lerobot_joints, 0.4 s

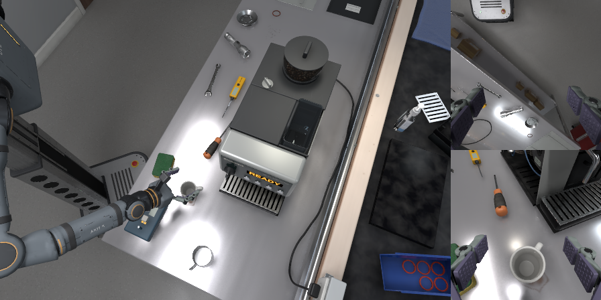R joints -43 67 107 20 1 -147, 439 -367 115, 78 28 -57, 35 -94 2, 100. L joints 3 143 113 142 -75 14, 402 337 499, 0 0 -100, 0 100 0, 106. Torso joints 887. Camera 469 -721 1113, 12 38 -92, 93 -36 -2
{"right_j1.pos": -43.4, "right_j2.pos": 67.0, "right_j3.pos": 106.9, "right_j4.pos": 19.7, "right_j5.pos": 0.9, "right_j6.pos": -146.7, "right_grip.pos": 94, "left_j1.pos": 3.0, "left_j2.pos": 143.1, "left_j3.pos": 112.6, "left_j4.pos": 141.7, "left_j5.pos": -75.0, "left_j6.pos": 13.8, "left_grip.pos": 100, "t1.pos": 886.8}

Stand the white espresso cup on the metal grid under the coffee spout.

{"right_j1.pos": -51.2, "right_j2.pos": 68.6, "right_j3.pos": 92.9, "right_j4.pos": 11.6, "right_j5.pos": 27.1, "right_j6.pos": -143.7, "right_grip.pos": 94, "left_j1.pos": 2.9, "left_j2.pos": 143.1, "left_j3.pos": 112.5, "left_j4.pos": 141.7, "left_j5.pos": -75.0, "left_j6.pos": 13.8, "left_grip.pos": 100, "t1.pos": 886.8}
